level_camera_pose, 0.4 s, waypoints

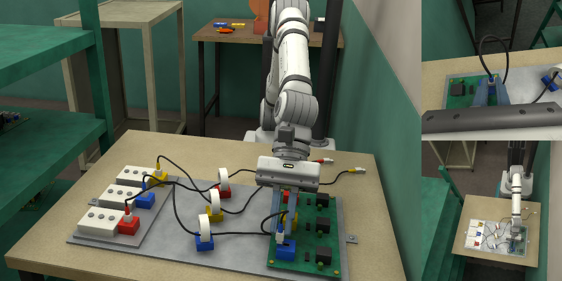R 121 453 555, -18 70 -69, -97 0 26, 13. Base. Camera 519, 0 45 89, 100 0 0
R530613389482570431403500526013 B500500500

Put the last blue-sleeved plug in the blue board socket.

R533613389483570431403500523000
